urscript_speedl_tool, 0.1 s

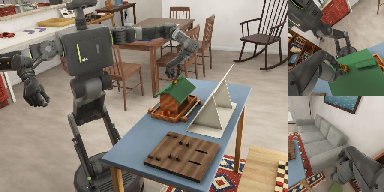R -457 520 1028, 41 91 -1, 15 -8 -98, 11, tips 18 29 107, 18 65 108, 7 44 74, -10 40 66, -21 39 60. L 135 630 1515, 1 100 -1, 97 -1 -26, 10, tips 28 -30 124, 21 -48 119, 6 -63 125, -10 -41 64, -22 -39 57. Base. Camera 860, -3 44 90, 100 8 0

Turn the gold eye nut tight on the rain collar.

speedl(in_tool([0.011, 0.006, 0.006, 0.00, 0.00, 0.00]), a=5) # right
rq_move(225) # right
set_thumb([0.000, 0.000, 0.000]) # right
set_index([0.000, 0.000, 0.000]) # right
set_middle([0.000, 0.000, 0.000]) # right
set_ring([0.000, 0.000, 0.000]) # right
set_little([0.000, 0.000, 0.000]) # right
speedl(in_tool([0.000, 0.011, 0.006, 0.00, 0.00, 0.00]), a=5) # left
rq_move(122) # left
set_thumb([-0.006, -0.048, 0.000]) # left
set_index([0.005, -0.031, 0.002]) # left
set_middle([0.000, 0.000, 0.000]) # left
set_ring([0.000, 0.000, 0.000]) # left
set_little([0.000, 0.000, 0.000]) # left
set_base([0.000, 0.000, 0.00])
